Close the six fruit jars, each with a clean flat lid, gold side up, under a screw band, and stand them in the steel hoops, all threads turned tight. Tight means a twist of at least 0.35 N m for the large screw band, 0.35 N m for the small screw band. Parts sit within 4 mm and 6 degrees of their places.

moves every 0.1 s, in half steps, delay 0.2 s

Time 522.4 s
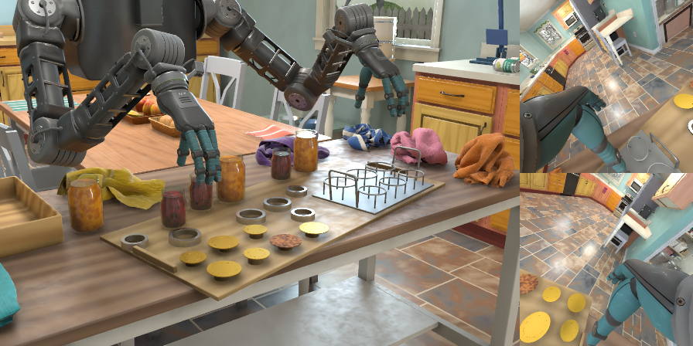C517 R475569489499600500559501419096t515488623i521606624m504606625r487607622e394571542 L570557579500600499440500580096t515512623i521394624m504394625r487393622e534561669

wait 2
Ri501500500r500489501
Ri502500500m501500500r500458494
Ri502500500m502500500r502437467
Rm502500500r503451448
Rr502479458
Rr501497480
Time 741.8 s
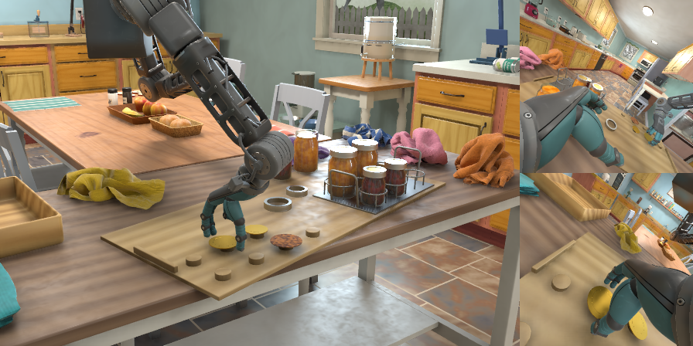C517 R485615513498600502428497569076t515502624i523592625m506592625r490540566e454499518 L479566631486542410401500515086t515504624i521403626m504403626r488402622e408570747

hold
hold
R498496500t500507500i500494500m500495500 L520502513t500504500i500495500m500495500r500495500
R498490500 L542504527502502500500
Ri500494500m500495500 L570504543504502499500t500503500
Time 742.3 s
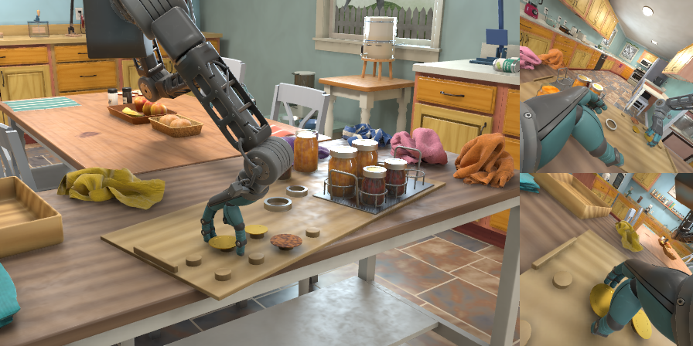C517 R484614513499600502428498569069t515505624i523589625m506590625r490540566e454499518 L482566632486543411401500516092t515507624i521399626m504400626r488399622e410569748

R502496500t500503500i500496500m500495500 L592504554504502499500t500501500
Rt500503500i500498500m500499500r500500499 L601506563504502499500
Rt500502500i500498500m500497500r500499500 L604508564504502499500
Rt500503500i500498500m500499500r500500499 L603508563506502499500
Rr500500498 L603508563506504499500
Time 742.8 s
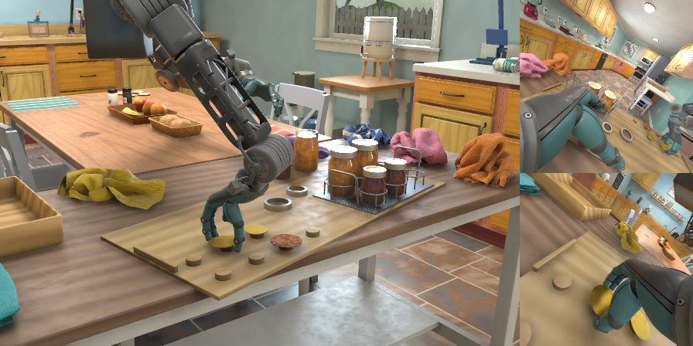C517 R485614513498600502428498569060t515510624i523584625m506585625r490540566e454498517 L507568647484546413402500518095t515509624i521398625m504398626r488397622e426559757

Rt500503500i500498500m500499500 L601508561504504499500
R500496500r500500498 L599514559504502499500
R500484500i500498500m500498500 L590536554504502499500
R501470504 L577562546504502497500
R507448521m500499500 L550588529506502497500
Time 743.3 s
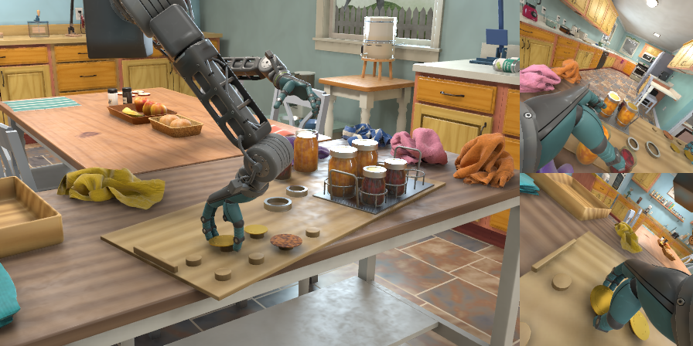C517 R485611513499600502428498569059t515510624i524584625m506584625r490540563e453497517 L533575663481550415402500522095t515509624i521398625m504398626r488397622e440551755

R514432544500500502500 L524602515506504499500
R527442577t501502500e477478495 L509586507
R539464606i500499500r500500501 L500560502504500499500
R542474617t500501500 L501530504
R542476617 L500510502
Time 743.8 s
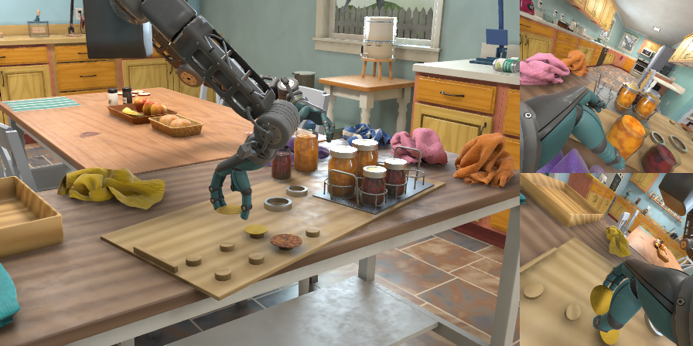C517 R492598532498600502428497569059t515510624i524584625m506584626r490540563e448491516 L538596666480552417403500524095t515509624i521398625m504398626r488397622e443556744

R542474615
R542476617
R542476617r500500501
R542474615
R542474615 L500500500
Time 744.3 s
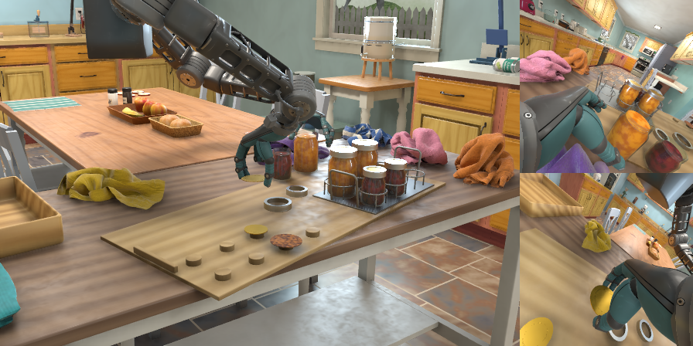C517 R502592561498600502428498569059t515510624i524584625m506584626r490540564e455497518 L538596666480553417403500523095t515509624i521398625m504398626r488397622e443556744

R544474615500498500500
R542476615
R542476615
R542476615
R542474615e570534555
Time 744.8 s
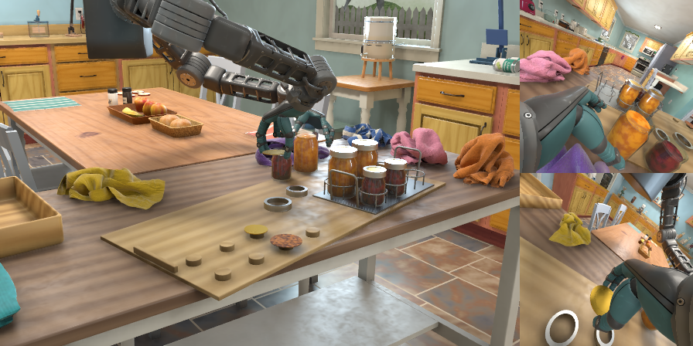C517 R514585592498600501427498569059t515510624i524584625m506584626r490540565e470509525 L538596666480553417403500523095t515509624i521398625m504398626r488397622e443556744

R542474615
R544474615
R542476615
R542476615
R542476613e561512589
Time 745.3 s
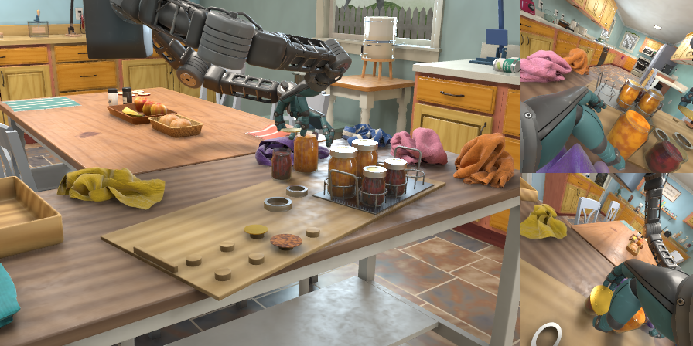C517 R527578627498600502428497569059t515510624i524584625m506584626r490540565e489518544 L538596666480553417403500523095t515509624i521398625m504398626r488397622e443556744

R541478607e555504589
R530492585
R520508556
R509510525
R503504506
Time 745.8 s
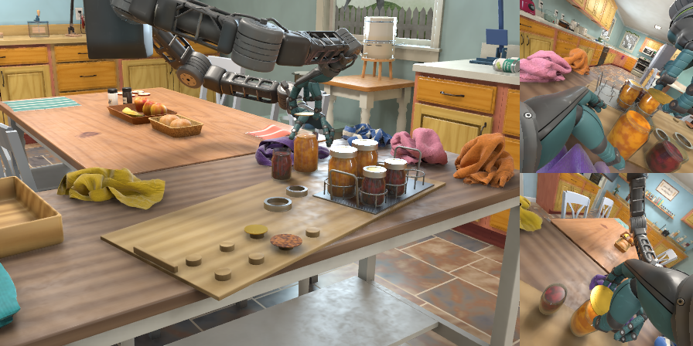C517 R535575649497600502428497569059t515510624i524584625m506584626r490540565e501521565 L538596666480553417403500523095t515509624i521398625m504398626r488397622e443556744

hold
hold
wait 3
R500502498
hold
hold
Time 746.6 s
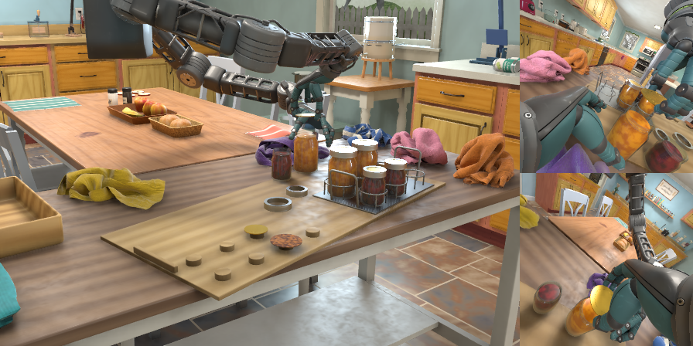C517 R535576649498600502428497569059t515510624i524584625m506584626r490540565e501521565 L538596666480553417403500523095t515509624i521398625m504398626r488397622e443556744

hold
R500518502
R503538504
R503548504
R503546504
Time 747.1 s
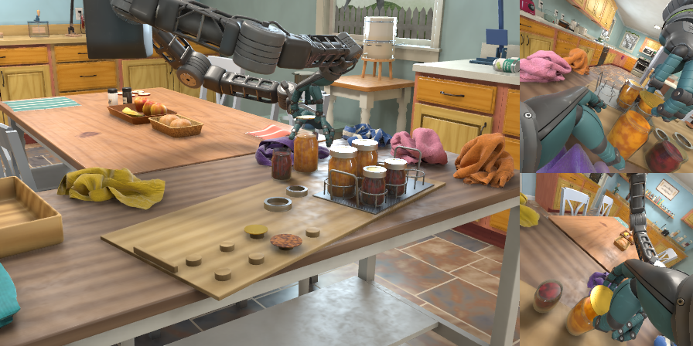C517 R535580649498600502428497569059t515510624i524584625m506584626r490540565e501523566 L538596666480553417403500523095t515509624i521398625m504398626r488397622e443556744

R502536502
R500524500
hold
hold
hold
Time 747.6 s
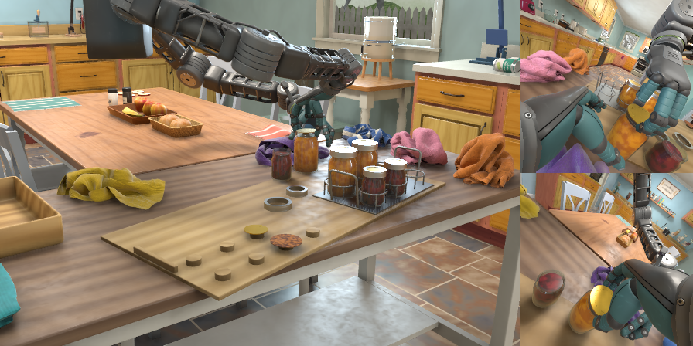C517 R536588650498600502428497569059t515510624i524584625m506584625r490540565e501526568 L538596666480553417403500523095t515509624i521398625m504398626r488397622e443556744

hold
hold
Ri500499500
Rt501500500i501500500m501500500
Rt501498500i500502500m500502500
Rt501496500i500505500m500505500
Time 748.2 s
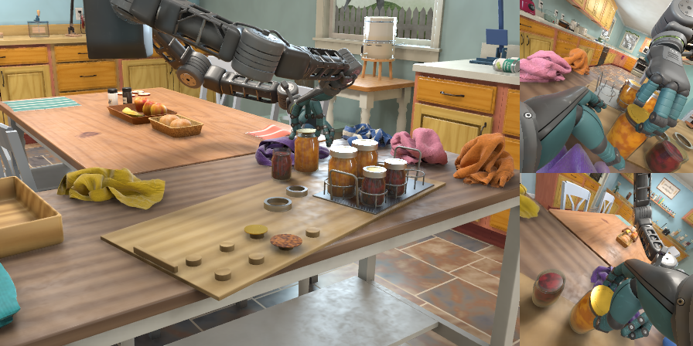C517 R536588650498600502428497569060t514510624i524584625m506584625r490540565e501526568 L538596666480553417403500523095t515509624i521398625m504398626r488397622e443556744

Rt501489500i500510500m500511500
Rt500491500i500508500m500508500r500500501
L500500500
Rt500499500
hold
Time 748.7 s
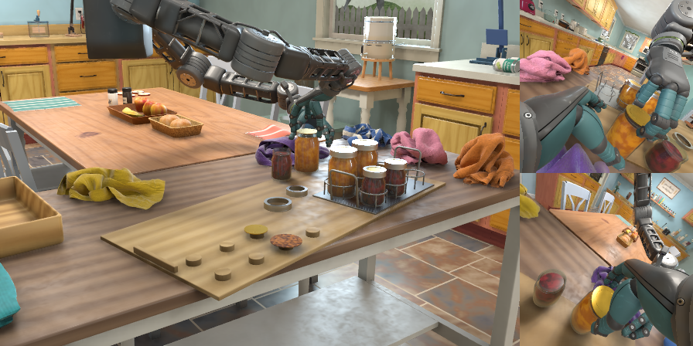C517 R536588650498600502428497569080t515499624i524594625m506594626r490540566e501526568 L538596666480553417403500523095t515509624i521398625m504398626r488397622e443556744

hold
R500488500
R499466496
R492464469e493478465
R480486428e477480433
R469510395
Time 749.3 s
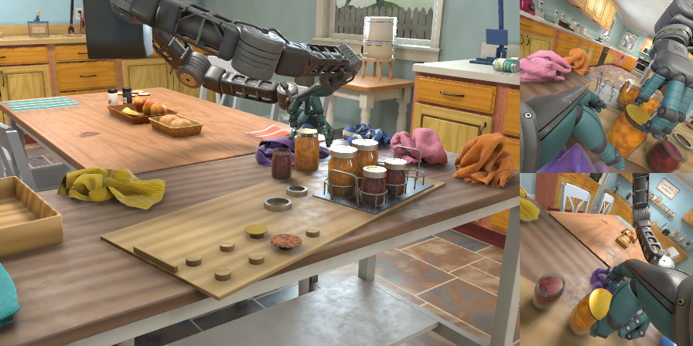C517 R534582645498600502428497569080t515499624i524594625m506594626r490540566e500524565 L538596666480553418403500523095t515509624i521398625m504398626r488397622e443556744

R464522384498500500500
R464526384
R466526386
R468526385500500500500
R468528385
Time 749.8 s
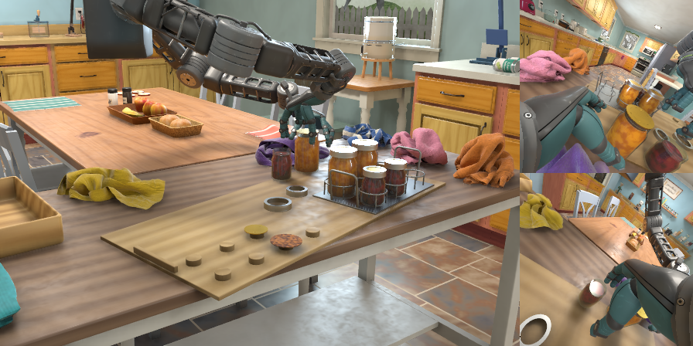C517 R526588617499600501428498569080t515499624i524594625m506594626r490540566e486520541 L538596666480553417403500523095t515509624i521398625m504398626r488397622e443556744

R466528386
R466528384498500500500
R466532388498500498500
R469544393
R476550416
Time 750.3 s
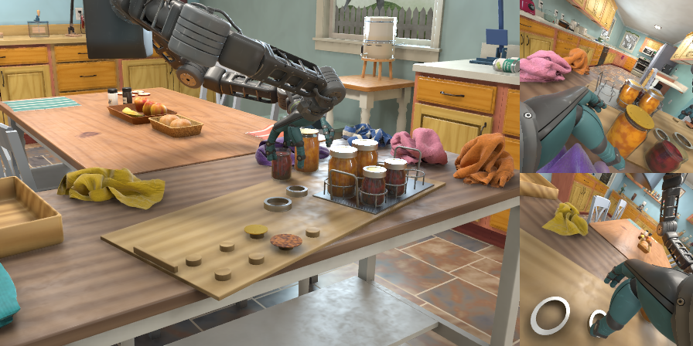C517 R517596586500600501428499569080t515499624i524594625m506594626r490540566e470512526 L538596666480553417403500523095t515509624i521398625m504398626r488397622e443556744

R487550451
R495538480
R497518496
hold
R500500500
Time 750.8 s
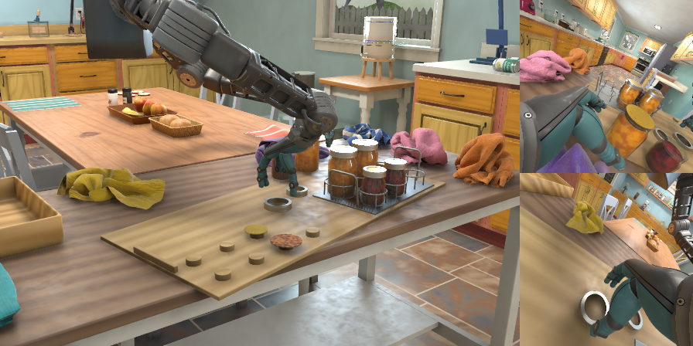C517 R513606573500600500428499569080t515499624i524594625m506594626r490540566e467511524 L538596666480553417403500523095t515509624i521398625m504398626r488397622e443556744

hold
R500512500e506498503 L499508490
R500532498 L496520472500502500500
R500540498 L494534454
R498536498 L490540441
R500524500 L486538443
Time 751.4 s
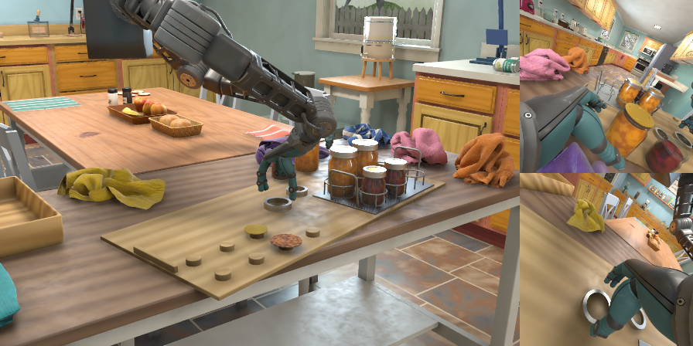C517 R513612573500600500428500569080t515499624i524594625m506594626r490540566e469513526 L538600661479553418403500524095t515509624i521398625m504398626r488397622e443558740

L488528457
L494518475
hold
hold
hold
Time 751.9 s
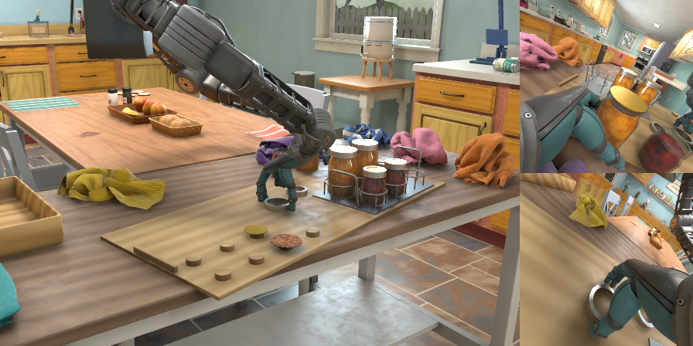C517 R513615573500600500428500569080t515499624i524594625m506594626r490540566e470515527 L535607651480553418403500524095t515509624i521398625m504398626r488397622e443560733

hold
hold
Rt500512500i500489500m500489500 Lt500487500i500510500m500511500r500512500
Rt501512501i499494501m500495500r500500499
Rt500504500i500496500r500500501 Lt500489500i500509499m500511500r500512500
Rt500503500i500498500m500497499 Lt500490500i500509500m500511500r500510500
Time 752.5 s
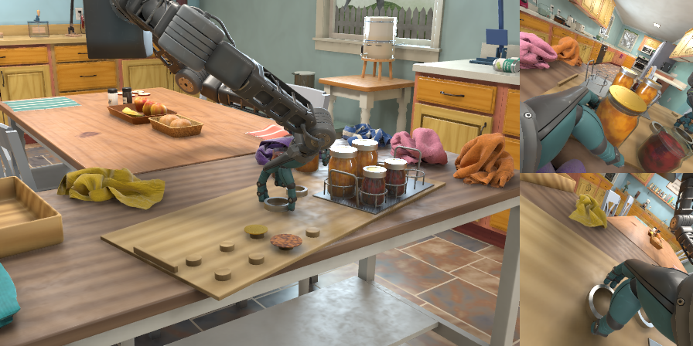C517 R513615573500600500428500569066t515508625i524588626m506589626r490540565e470515527 L535607651480553418403500524074t515497624i521408626m504408626r488408622e443560733

Rt501520498i499488499m500488498r500500498 Lt500499500i500504500m500505500r500505500
Rt502538493i499480498m500480496 Lt500492500i500503500m500501499r500503500
Rt503544489i498477497m500478495r500500497 Lt501473498i500511500m500505499r500503500
Rt503540491i498480498m500481496r500500497 Lt503457492i499521499m500510499r500505500
Rt503537492r500500497 L500500500t503453489i499525498m500513498r500507500
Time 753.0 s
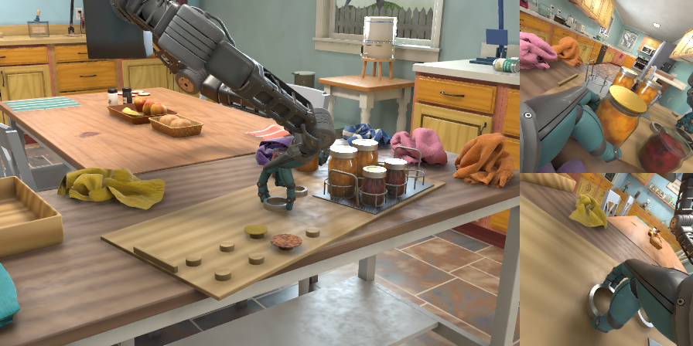C517 R513615573500600500428500569061t515509624i524585625m506586625r490540564e470515527 L535607651480553418403500524068t515494624i521411625m504411625r488414622e443560733

Rt502531495i499484499m500484498r500500497 Li499526497m500515498
Rt501524497i499487500m500487499r500500497
Rt501517498i499490500m500490499 Lr501507499
R500486500t500512499i499493500m500492499r500501497 Lt503455489m500514498
R500462502t500511499m500493499 Lt502459491i500523498m500513498
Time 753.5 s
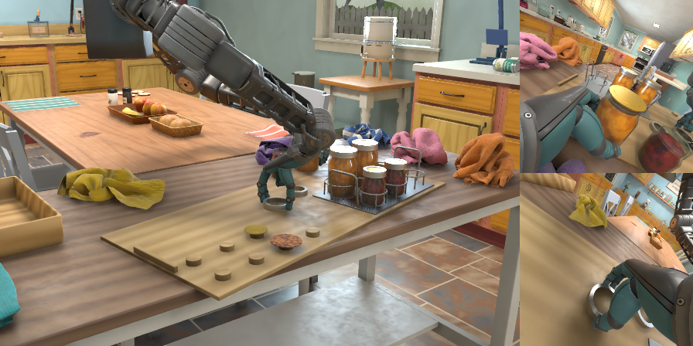C517 R513614573500600500428500569062t515509624i524586626m506586625r490540559e470515527 L535607651480553418403500524066t516493625i520412625m504411625r487415622e443560733

R509440521500492500500t501515499i499491499m500491499 Lt502462492i500521498m500512498r500506500
R518430560500478500500t501523497i499488499m500488498r500501499 Lt501464493i500519499m500511499
R527434593500460500500t502527497i499487499m499486498 Lt501466494i500518499m500510499
R531444611500444500500m499487498r500502499 Lt501467494i500517499r501505500
R534450614500434500500t502525497m500488498e583536577 Lt501468495m500509499
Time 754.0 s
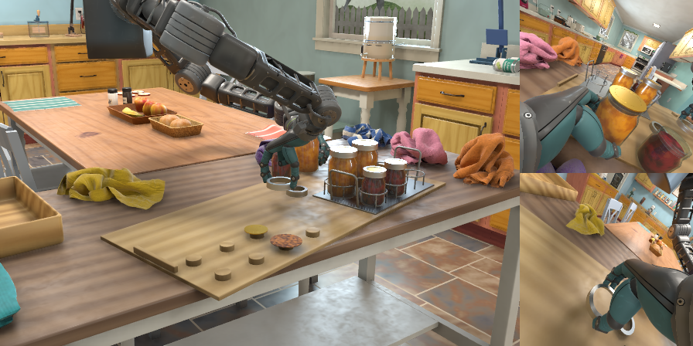C517 R517598587500600500414500552062t515508624i524585625m506586625r490542556e473514529 L535607651480553417403500524066t515493625i521412625m504412625r487415622e443560733

R534452616500432500500t501524497i499488499e590530595
R534452616498430500500t501523497i499489499m500489498e585522605 Lt501467495
R534452616498430500500t501522498e581512616 Lt501464494i500519499m500511499
R534452616500432500500e575490621 Lt501463493i499520499
R532454617500432500500t501521498i499490500m500490499e572458627 Lt501462493
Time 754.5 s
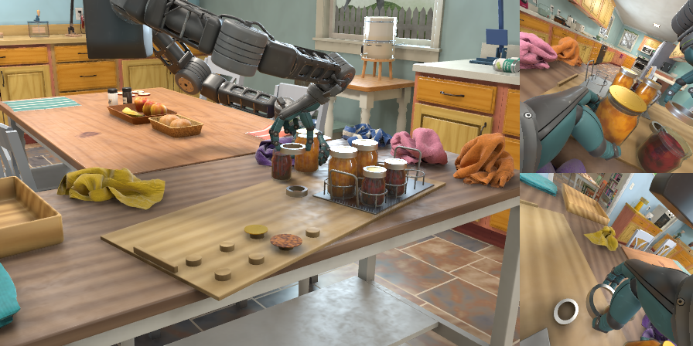C517 R526587616500600500400500496062t515508624i524585625m506586625r490543556e496521555 L535607651480553418403500524066t515493625i521412625m504412625r488415622e443560733

R534456616500432498500e565432636
R534462616500432498500t501523498i499489500m500489499e550420647
R529484595500438500500t501524497i499488499m500488498e528438629
R519516562500452500500t501525497 Lt501464494i500519499
R508528529500470500500i499487499m500487498
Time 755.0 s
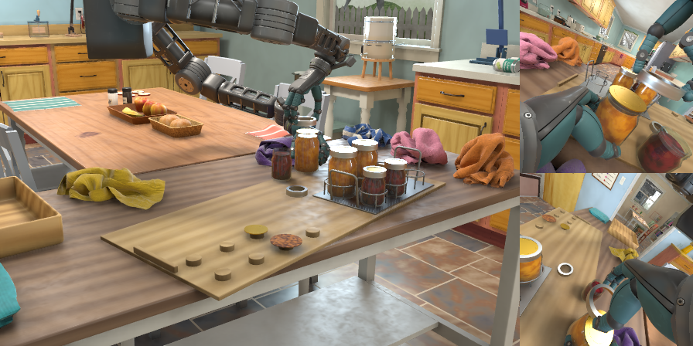C517 R534577646500600500422500438062t515508624i524585626m506586625r490544556e511506591 L535607651480553418403500524066t515493625i521412626m504411625r488415622e443560733

R501516510i499488499m500488498
Rt501524497
Lt501463493i500520499
Rt501522497i498489499m500489498 Lt501461492i500521498
R500504502
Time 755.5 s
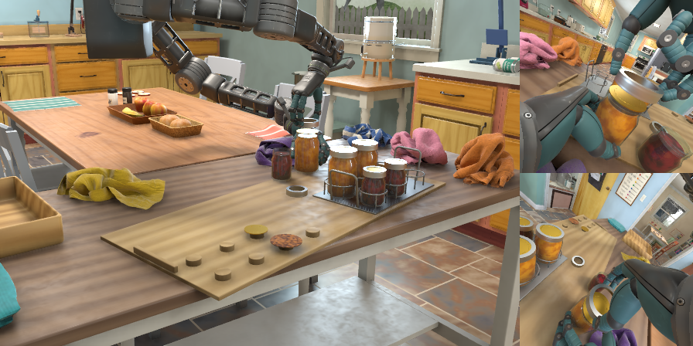C517 R536580650500600500431499428062t515508624i524585625m506586625r490544556e511507597 L535607651480553418403500524066t515493625i521412626m504411625r488415622e443560733

R503510504t501522498 Lt501462493
R503516504t501521498i499490500m500490499 Lt501463493i499520499
R502518502
R500518500t501520499m500491499 Lt501465494i499519499
R500516500
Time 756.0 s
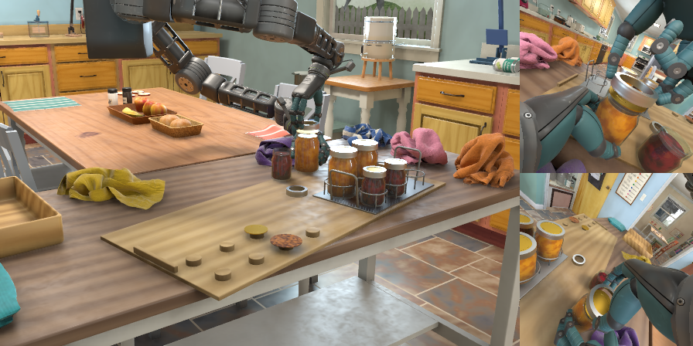C517 R536583651500600500431499428062t515508624i524585626m506586625r490544556e510508599 L535607651480553418403500524066t515493624i521412626m504411625r488415622e443560733

R500516500t501522498m500489498
R500516500t502527496i499487499m500487498
R500512500t502531495i499485498m500485497
hold
Rt502529496
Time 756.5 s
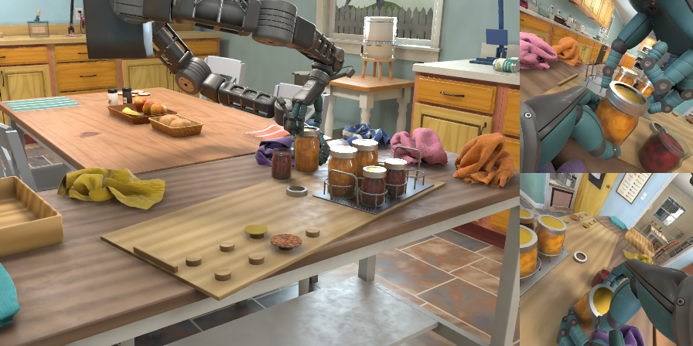C517 R536587651500600500431500428062t515509625i524585625m506586625r490544556e510510600 L535607651480553418403500524066t515493624i521412626m504411625r488415622e443560733

Rt501527496i498487499m499487498
Rt501525496i498488499m499488498
R498506500500516500500t501524497i499489499m500489498
R496506501502546500500t501523498i499489500m500489499
R496506501502576500500t501520498i499490500m500490499e498512472
R496506499500598500500t501519498i499491500m500491499
R494506499500610500500
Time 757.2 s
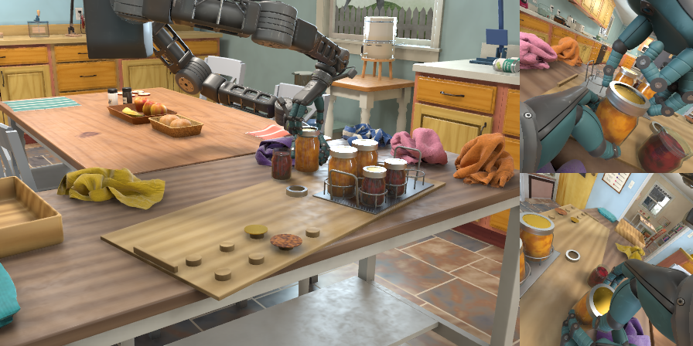C517 R536587651500600500408500461062t515508624i524585625m506586625r490544556e510512596 L536607651480553418403500524066t515493624i520412626m504411625r488415622e443560733

R494506499500614500500e490512415
R494506499500616500500t501521498
R494506499502616500500
R492506499502614502500e469502393
R492506499502614502500e466488398
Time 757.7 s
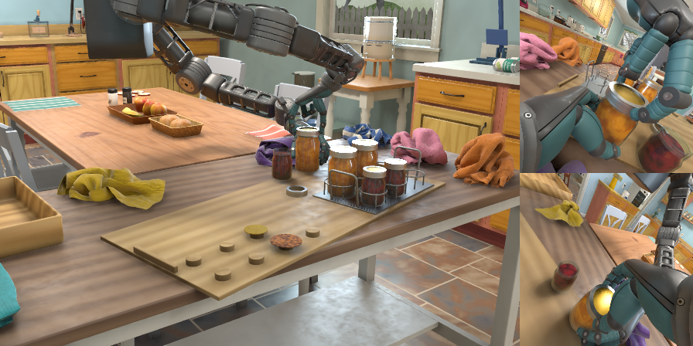C517 R536587651501600499415501552062t514507624i524584625m506585625r490544556e506515574 L536606651480553418403500524066t514493624i520412626m504411625r488414622e443560733

R492506499500608500500
R492506501500596500500t504520499e470478431
R494506501502586502500e479470452
R494508501502576502500
R494508501500566500500t504523498i499491499m500491499
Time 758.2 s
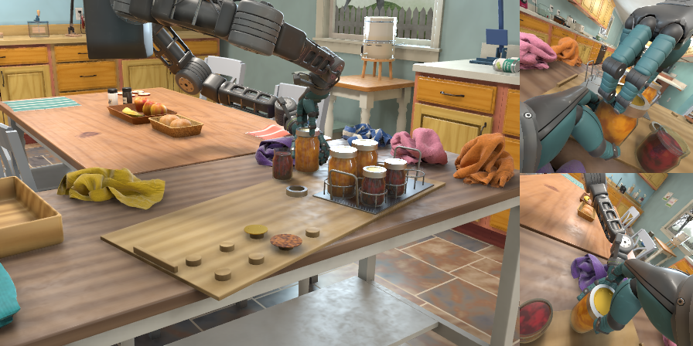C517 R536587651500600500498500600062t514507624i524584625m506585625r490544556e499509554 L535607651480553418403500524066t515493624i521412626m504411625r488414622e443560733

R492508501500560500500t505524497m500490499e489492481
R490508501500560502500i499490500e488512486
R490508503500562502500t505523498e488524489
R492508503500564502500t505521498
R494508503500566502500
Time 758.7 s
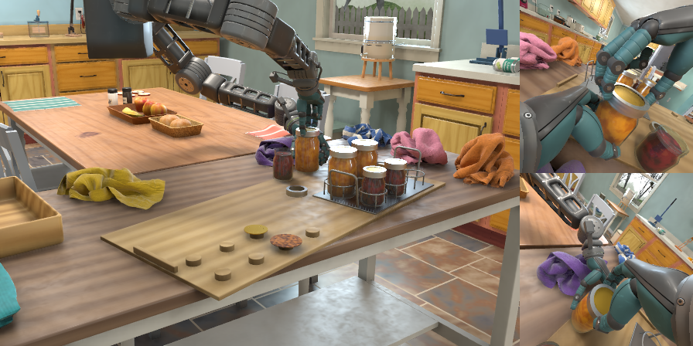C517 R536587651500600500552500585062t514508624i524585626m506586625r490544556e496509549 L535606651480553417403500524066t514493624i521412626m504411625r488414622e443560733

R495508505500574500500t505520498i499491499m500490499
R495508505498588500500
R497508506500600502500m500491499e521540554 Lt503463493m501511499r499505499
R497508506500608500500t505519499e528542573
R497508506500608500500e528544585
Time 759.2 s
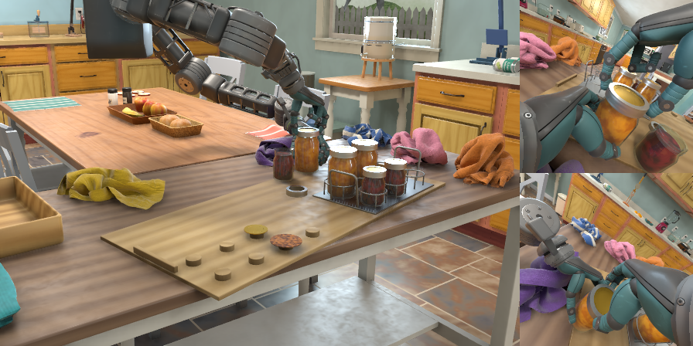C517 R536587651500600500595500532062t514508624i524585625m506586625r490544556e497518554 L535607650479553417403500524066t515493624i521412626m504411625r487415622e443560733

R497506506500596500500e521540582
R497506506498574502500 Lt502464494r500506500
R495506505498540502500t504521498i499489500m500489499
hold
hold
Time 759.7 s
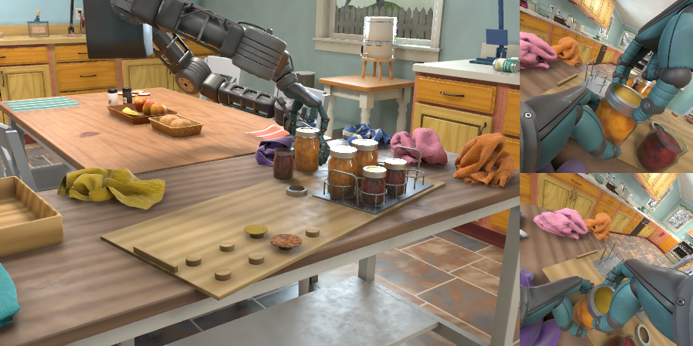C517 R536587651500600500592500460062t515509624i524586625m506587625r490544556e502526571 L535607651479553418403500524066t515493625i521412626m505412625r487415621e443560733

R497506505t503518499i499489500m500489499 Lt502462493i500520499m500511499
Rt501508500i499495500m500495500
Rt500499500i500501500m500501500
Rt500498500i500503500m500503500
Rt501496500i500504500m500504500
Rt501490500i500508500m500508500r500498503
Rt500492500i500507500m501507500r500499505 Lt502464494r501506500
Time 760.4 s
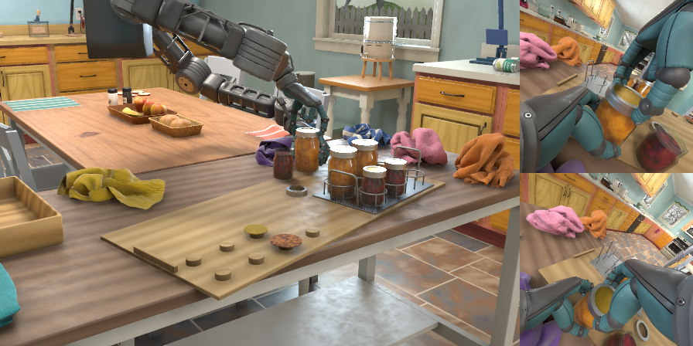C517 R536588652500600500592500460069t515507624i524590625m506591625r490544556e502527572 L535607651480553417403500524066t515493625i521412626m504411625r487415621e443560733

Ri500503500m501503500r500499505
Ri500499500m500498500r500499506
Rr500499505 Lt502462493
Rr500499504 Lt502461492i499521498
R500500500500478500500r500499502
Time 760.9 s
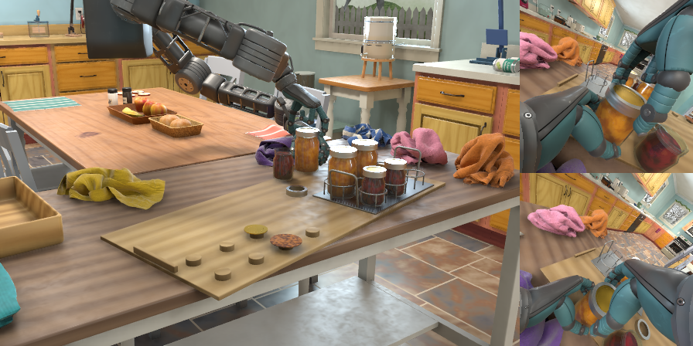C517 R535588652500600500592500460081t515499624i524595625m506595625r490541564e502527572 L535607651480553418403500524066t515493625i521412626m504412626r487415622e443560733

R500500500500446500500
R500498498500418500500e486464429 Lt502463493i500520499
R498498498502400500500
R498498498502394500500e475452421 Lt501464494i500519499r500505500
R495500497502394502500
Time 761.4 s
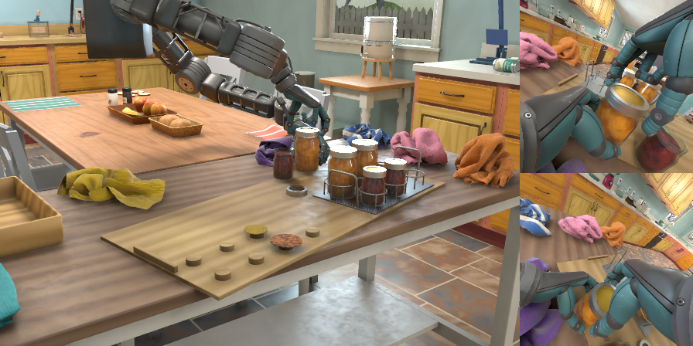C517 R535588652500600499600500504081t515499624i524594625m506594625r490540566e499521559 L535607651480553418403500524066t515493624i521412626m504412626r487415622e443560733

R498498498502404502500
R500498498502420500500e495460478
R502498500502432500500
R502498498500438500500
R502500498500440500500
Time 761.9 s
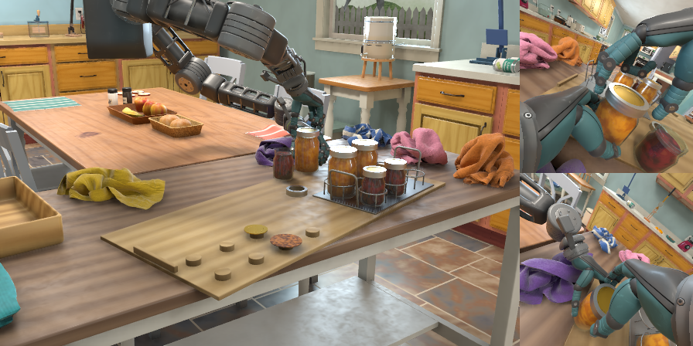C517 R535588651500600499561500579081t515499624i524594625m506594625r490540566e496509549 L535607651480553418403500524066t515493625i521412626m504411626r487415622e443560733

R502500500500440500500
R500500500500442502500
R500498500500440502500e513502520
R498500500502432500500
R500498500502424500500
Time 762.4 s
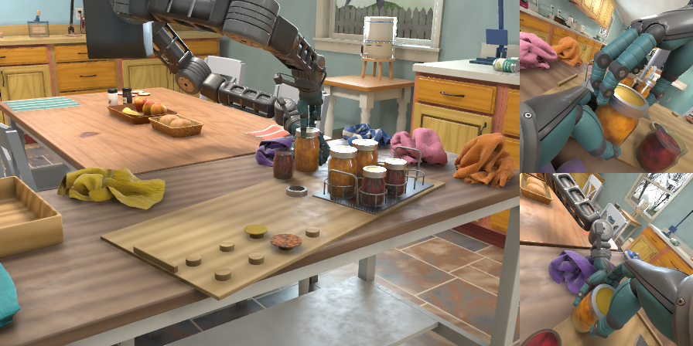C517 R535588651500600499510501599081t515499624i524594625m506594625r490540566e498507552 L535607651480553418403500524066t515493625i521412626m504411626r487415622e443560733

R500500498500418500500e523522549
R502500500500404500500
R502500500500392500500e535514590
R502500500500388500500
R504498499500388498500e528498603
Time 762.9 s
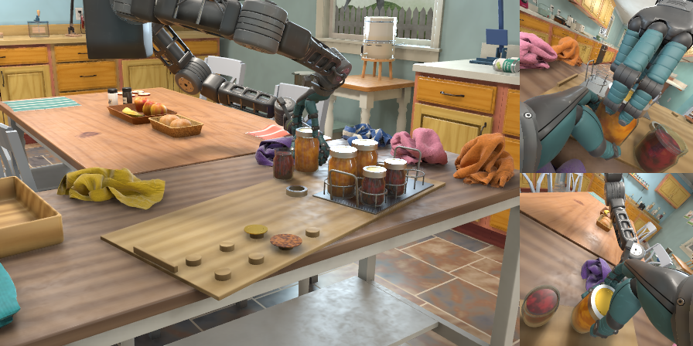C517 R535588650500600500437500578081t515499624i524594625m506594625r490540566e505512568 L535607651480553418403500524066t515493625i521412626m504411626r487415622e443560733

R504500499500386498500
R504500501498386498500
R502502502498388498500e510486589
R504500501498392498500
R504500499498404498500
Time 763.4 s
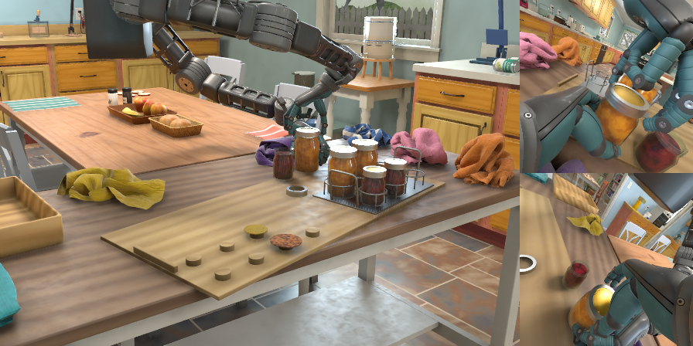C517 R535588651499600501404499474081t515499624i524594625m506594625r490540566e510511593 L535607651480553418403500524066t515493625i521412626m504411626r487415622e443560733

R502502500498426498500
R502500500498462498500
R500500498500488498500
hold
R502500500
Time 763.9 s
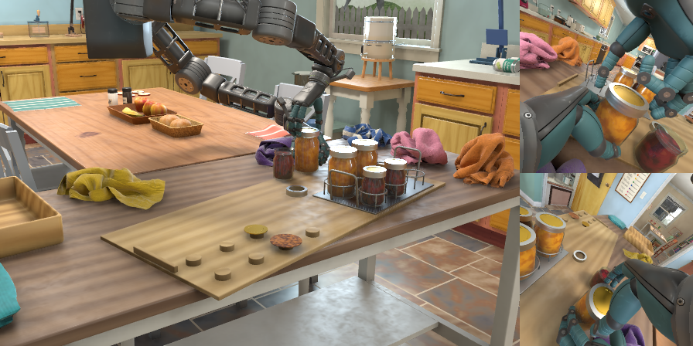C517 R536588651500600500431500427081t515499624i524594625m506594625r490540566e510509600 L535607651480553418403500524066t515493625i521412626m504411626r487415622e443560733

hold
hold
hold
Rt500509500i500491500m500492500
R498498502t500512500i500488500m500488500
Rt500512500i500488500m500488500
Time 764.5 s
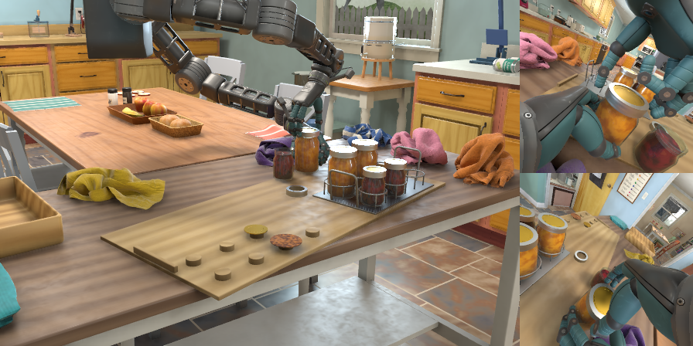C517 R536588651500600500431500428071t515504624i524589625m506590625r490540566e510509600 L535607651480553418403500524066t515493625i521412626m504411626r487415622e443560733

Rt500499500i500499500m501500500
Rt501516499i499493500m500494499r500500499
R500500502500506500500t502533495i498484499m500485497r500500497
R500500502500532500500t503544490i498477498m499479495e499500494
R500500500500562500500i498477497m499479495r500500497
